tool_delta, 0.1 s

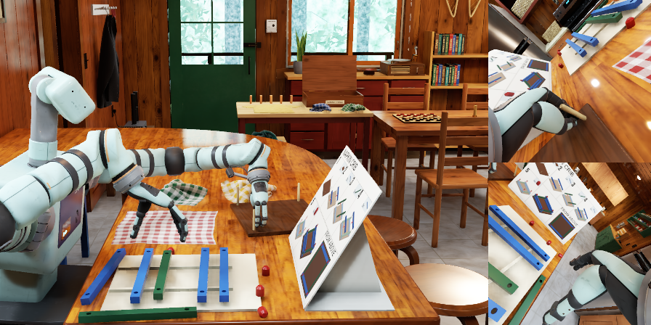R -173 446 1176, -1 100 -2, 100 1 -4, 81, tips 13 -10 103, 18 89 104, 3 90 105. L 40 592 1653, -1 100 0, -22 0 98, 0, tips 11 -39 103, 18 -44 106, 3 -46 105. Base. Camera 1626, 0 24 97, 100 0 0

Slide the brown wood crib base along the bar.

R500500500 L516503500500499502500t501500500i500500499m500501500 B500500500
